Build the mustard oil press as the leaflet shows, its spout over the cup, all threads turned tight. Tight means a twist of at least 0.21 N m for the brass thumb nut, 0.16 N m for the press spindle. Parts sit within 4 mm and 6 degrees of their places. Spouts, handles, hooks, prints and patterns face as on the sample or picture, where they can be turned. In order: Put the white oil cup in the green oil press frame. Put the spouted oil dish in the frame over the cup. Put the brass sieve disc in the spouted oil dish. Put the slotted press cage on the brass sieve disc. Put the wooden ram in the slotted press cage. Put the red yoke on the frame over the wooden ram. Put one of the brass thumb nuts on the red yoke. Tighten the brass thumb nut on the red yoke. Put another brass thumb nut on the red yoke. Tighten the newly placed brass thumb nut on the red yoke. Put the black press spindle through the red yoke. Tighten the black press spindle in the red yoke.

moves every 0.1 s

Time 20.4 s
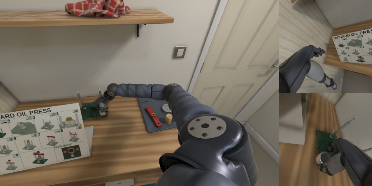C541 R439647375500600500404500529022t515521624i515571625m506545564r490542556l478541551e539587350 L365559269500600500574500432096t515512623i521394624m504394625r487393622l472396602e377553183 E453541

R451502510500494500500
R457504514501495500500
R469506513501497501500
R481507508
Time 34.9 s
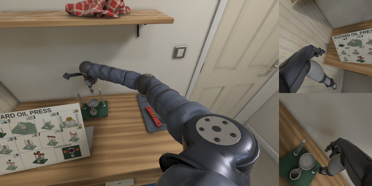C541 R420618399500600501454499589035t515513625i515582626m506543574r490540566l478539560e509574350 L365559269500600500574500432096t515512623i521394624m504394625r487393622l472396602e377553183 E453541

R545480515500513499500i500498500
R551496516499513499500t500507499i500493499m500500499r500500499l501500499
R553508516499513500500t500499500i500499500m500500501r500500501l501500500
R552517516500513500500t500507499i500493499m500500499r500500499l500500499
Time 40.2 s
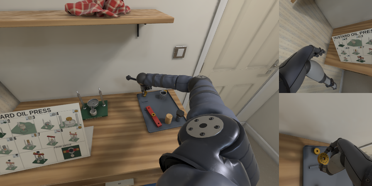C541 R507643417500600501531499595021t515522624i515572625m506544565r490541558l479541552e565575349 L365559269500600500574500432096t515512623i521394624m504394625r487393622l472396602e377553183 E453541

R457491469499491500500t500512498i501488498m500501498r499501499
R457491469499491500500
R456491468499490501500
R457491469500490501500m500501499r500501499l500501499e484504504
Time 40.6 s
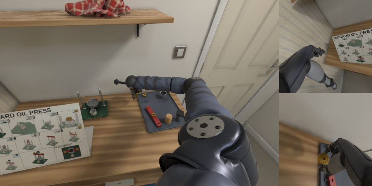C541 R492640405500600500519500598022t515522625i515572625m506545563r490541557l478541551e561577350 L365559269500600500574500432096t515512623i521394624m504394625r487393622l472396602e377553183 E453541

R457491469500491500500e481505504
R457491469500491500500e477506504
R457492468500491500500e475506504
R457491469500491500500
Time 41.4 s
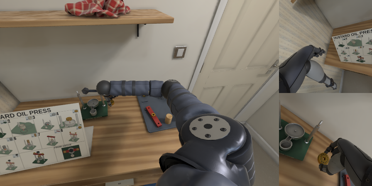C541 R454632381500600500492500600022t514522625i515572625m506545563r490542556l478542551e537583352 L365559269500600500574500432096t515512623i521394624m504394625r487393622l472396602e377553183 E453541

R451483493500491500500
R452481504500491500500e459491499
R454479515500491501500e461486499
R458482525500491501500
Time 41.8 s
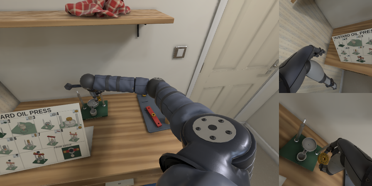C541 R434624382500600500479500598022t514522625i515572625m506545563r490542556l478542551e520580351 L365559269500600500574500432096t515512623i521394624m504394625r487393622l472396602e377553183 E453541

R461488530500491501500
R466501531500491501500
R472518527501491501500
R481533519501493500500
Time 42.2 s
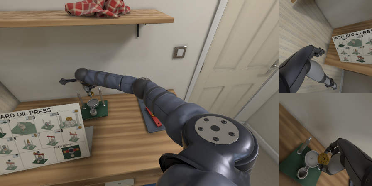C541 R418624394500600499466501594022t514522625i515572625m506545563r490542556l478542551e505577348 L365559269500600500574500432096t515512623i521394624m504394625r487393622l472396602e377553183 E453541

R489541512501494500500
R495539506501496501500
R500530503
R501518501
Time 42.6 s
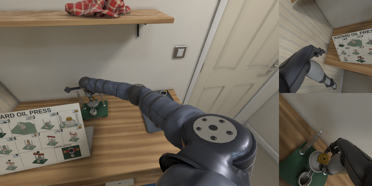C541 R415640397500600500460500592022t514522625i515572625m506545563r490542556l478542551e499582343 L365559269500600500574500432096t515512623i521394624m504394625r487393622l472396602e377553183 E453541

R501507500
R500501500500500500500
hold
hold
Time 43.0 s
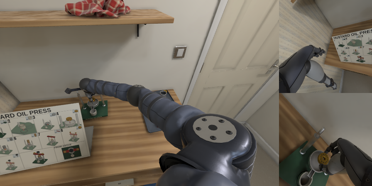C541 R415641398500600500460500592022t514522625i515572625m506545563r490542556l478542551e499583342 L365559269500600500574500432096t515512623i521394624m504394625r487393622l472396602e377553183 E453541

R501504499502500500500
R501509499503500500500
R501513499
R500512499
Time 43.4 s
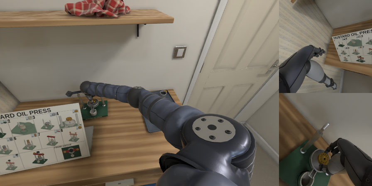C541 R415645397500600503460498592022t514522625i515572625m506545563r490542556l478542551e499585342 L365559269500600500574500432096t515512623i521394624m504394625r487393622l472396602e377553183 E453541

R500510500
R500508500e497499499
R500506500
R500504500
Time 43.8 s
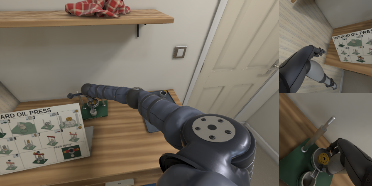C541 R415649397500600503460498592022t514522625i515572625m506545563r490542556l478542551e498585341 L365559269500600500574500432096t515512623i521394624m504394625r487393622l472396602e377553183 E453541

hold
R501501500500500499500
hold
R500501500
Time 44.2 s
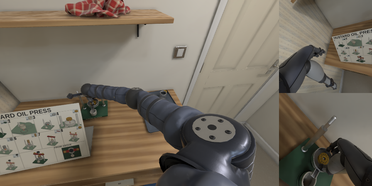C541 R415649397501600503460498592022t514522625i515572626m506545563r490542556l478542551e497585341 L365559269500600500574500432096t515512623i521394624m504394625r487393622l472396602e377553183 E453541

Rt500509498i501491498r500501500
Rt500503500i500497500
R501500500t500499500i500501500r500499500
Rt500498500i500502500r500499500
R500497500t500496500i500503500
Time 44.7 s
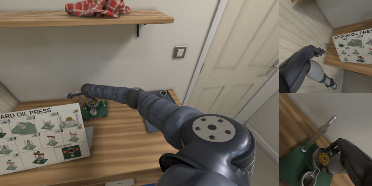C541 R415649397501600503460498592024t514521625i515574626m506545563r490542556l478542551e497585341 L365559269500600500574500432096t515512623i521394624m504394625r487393622l472396602e377553183 E453541

R500489500t500496500i500503500
R500477500
R501463500500498501500m500499502r500500502l500499501
R504453501500496500500i500499500m500498506r500499504l500498504
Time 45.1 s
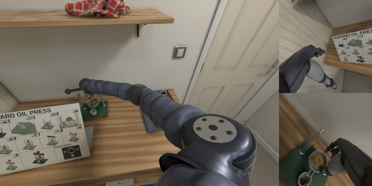C541 R416638397500600503459497591029t514517625i515577626m506545564r490542557l478541551e500582344 L365559269500600500574500432096t515512623i521394624m504394625r487393622l472396602e377553183 E453541

R510448503499495500500t501500500m500498507r500499503l501497504
R517450503499495500500m500499507r500499506l501499505
R528457506499495500500m500500506e536483517
R538466508499494500500r500500504l500500503e542485517
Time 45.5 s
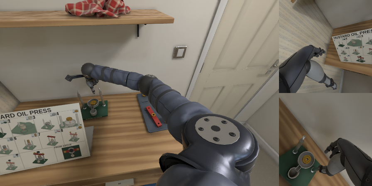C541 R425618399500600502452498588028t515517625i515576626m506543573r490540563l479540557e511575351 L365559269500600500574500432096t515512623i521394624m504394625r487393622l472396602e377553183 E453541

R547479510499494500500r500500502l500499502
R551490510499495500500r500500502l500500502
R553500511499495500500
R552505512499495500500
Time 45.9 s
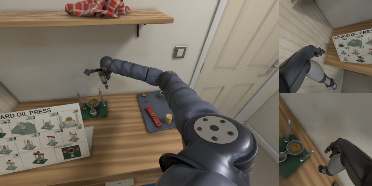C541 R446614404500600502445498584028t515517625i515576626m506543574r490540566l478539559e532573355 L365559269500600500574500432096t515512623i521394624m504394625r487393622l472396602e377553183 E453541

R552509511499495500500
R552510511499494500500
R552510511499494500500
R552509511499495500500e543490492
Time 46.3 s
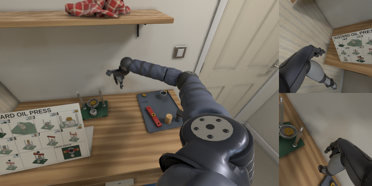C541 R468619409500600501438499579028t515517625i515576626m506543574r490540566l478539559e553572353 L365559269500600500574500432096t515512623i521394624m504394625r487393622l472396602e377553183 E453541

R552510511500495500500
R552510511500495500500
R552510510499496500500
R552509511499497500500
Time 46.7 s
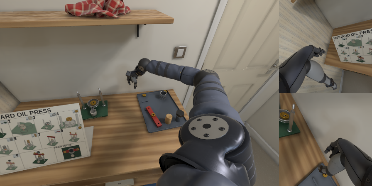C541 R490623413500600500433500575028t515517625i515576626m506543574r490540566l478539559e569568349 L365560269500600500574500432096t515512623i521394624m504394625r487393622l472396602e377553183 E453541

R552510511500498500500
R552510511
R552510510
R552510511
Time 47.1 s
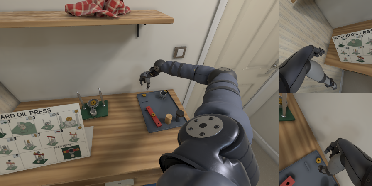C541 R512627418500600500432499574028t515517625i515576626m506543574r490540566l478539559e580563343 L365560269500600500574500432096t515512623i521394624m504394625r487393622l472396602e377553183 E453541

R552510511
R552511511
R551513510
R550516510
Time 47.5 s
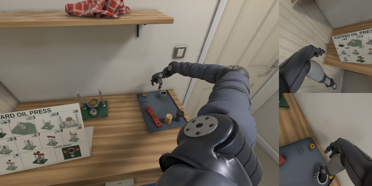C541 R534632423500600500433499574028t515517625i515576626m506543574r490540566l478539559e586559340 L365560269500600500574500432096t515512623i521394624m504394625r487393622l472396602e377553183 E453541

R545520509
R538522508
R524522505
R512518502
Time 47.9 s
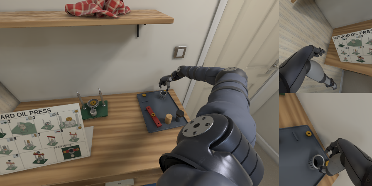C541 R548641426499600500433499574028t515517625i515576626m506543574r490540566l478539559e585561340 L365559269500600500574500432096t515512623i521394624m504394625r487393622l472396602e377553183 E453541

R503510500
hold
hold
hold
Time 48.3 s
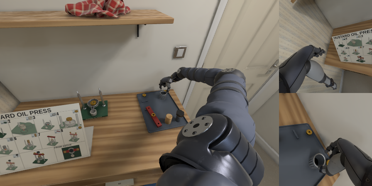C541 R548643426500600500432500574028t515517625i515576626m506543574r490540566l478539559e585562340 L365560269500600500574500432096t515512623i521394624m504394625r487393622l472396602e377553183 E453541

R500502500t500497500i500503500
R500505500t500490500i500510500
R500508500
R500509500
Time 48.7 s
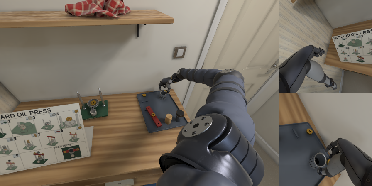C541 R548645426500600500433500574041t515508625i515585626m506543574r490540566l478539559e584563341 L365560269500600500574500432096t515512623i521394624m504394625r487393622l472396602e377553183 E453541

R500509500
R500509500
R500508500
R499507499
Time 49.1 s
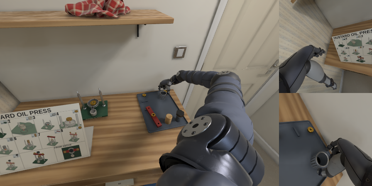C541 R548648426500600500433500574042t515507625i515586626m506543574r490540566l478539559e583565341 L365560269500600500574500432096t515512623i521394624m504394625r487393622l472396602e377553183 E453541

R499506499
R500505500
R500504500
R500504500
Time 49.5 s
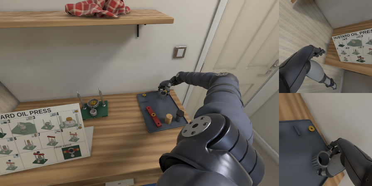C541 R548651426500600500432500574042t515507625i515586626m506543574r490540566l478539559e582567341 L365560269500600500574500432096t515512623i521394624m504394625r487393622l472396602e377553183 E453541

R500503500
R500502500
hold
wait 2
Rt500505500i500497500
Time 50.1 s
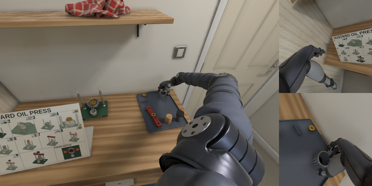C541 R548652426500600500433500574042t515507625i515586626m506543574r490540566l478539559e582567341 L365560269500600500574500432096t515512623i521394624m504394625r487393622l472396602e377553183 E453541

hold
Rt500505500i500497500
Rt500504500i500496500
hold
Rt500503500i500496500
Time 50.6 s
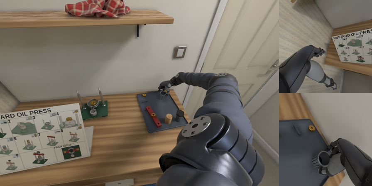C541 R548652426500600500433500574034t515513625i515581626m506543574r490540566l478539559e582567341 L365560269500600500574500432096t515512623i521394624m504394625r487393622l472396602e377553183 E453541

Rt500503500i500495500
Rt500499500i500494500
Rt500501500i500497500
Rt500507499i501492499m500500499r500500499l501500499
Rt501514498i502488498m500500497r500500497l501500497
Rt501516498i502486498
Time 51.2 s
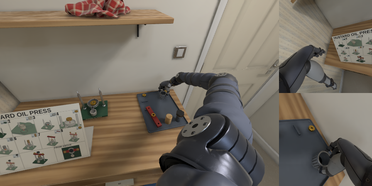C541 R548652426500600500433500574030t515515624i515576626m506543572r490540564l479539557e582567341 L365560269500600500574500432096t515512623i521394624m504394625r487393622l472396602e377553183 E453541

R499495499t501517497i501485497m500500497r500500497l501500497
R497486498i501485497m500500497r500500497
R488479495m500500497l500500498
R473478489t501515498i502484497m500500497r500500497l500500498
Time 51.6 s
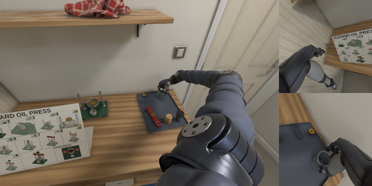C541 R544647424500600500433500574029t515516624i514577626m506543568r490540561l479540555e584564340 L365559269500600500574500432096t515512623i521394624m504394625r487393622l472396602e377553183 E453541

R460481483
R453485481m500500497r500501497l500501498
R451488481
R449491480
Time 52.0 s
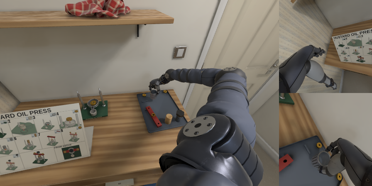C541 R525641416500600500432500574030t515515624i515576625m506543565r490541558l479540552e585561340 L365560269500600500574500432096t515512623i521394624m504394625r487393622l472396602e377553183 E453541

R450492480m500501498r499501499l500501499
R450492480
R450492479500499500500e486508509
R450492479m500501499r500501499l500501499e484507510
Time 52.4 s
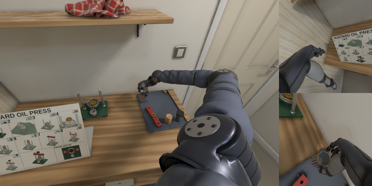C541 R503638407500600500432500573030t515515624i515576625m506544563r490542557l478541552e581564343 L365559269500600500574500432096t515512623i521394624m504394625r487393622l472396602e377553183 E453541

R450492480e480511511
R450493479
R450493479
R450492480
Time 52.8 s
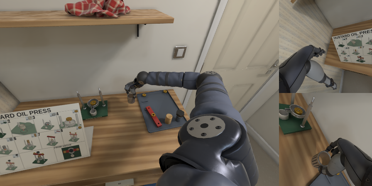C541 R482635399500600500432500573031t515515624i515576625m506545563r490542556l478542551e572569347 L365559269500600500574500432096t515512623i521394624m504394625r487393622l472396602e377553183 E453541

R450492479
R450492479
R450492479
R450492481e461511508
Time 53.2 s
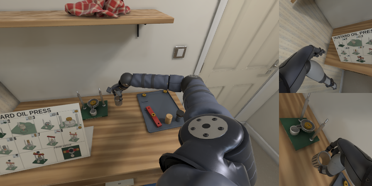C541 R461632390500600500432500573031t515515624i515576625m506545563r490542556l478542551e558576351 L365559269500600500574500432096t515512623i521394624m504394625r487393622l472396602e377553183 E453541

R450491482e458508507
R449490484e455505506
R449488488e453506503
R449485493e450503501
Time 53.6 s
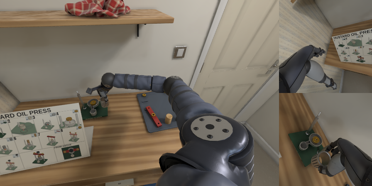C541 R442629385500600500432500573031t515515624i515576625m506545563r490542556l478542551e539579353 L365559269500600500574500432096t515512623i521394624m504394625r487393622l472396602e377553183 E453541

R451481502e450498499
R455478513e451491498
R462480522
R469487526
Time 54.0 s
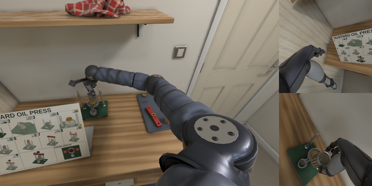C541 R421621391500600500432500573031t515515624i515576625m506545563r490542556l478542551e518576352 L365559269500600500574500432096t515512623i521394624m504394625r487393622l472396602e377553183 E453541

R477502524
R485520518
R492528511
R498525505
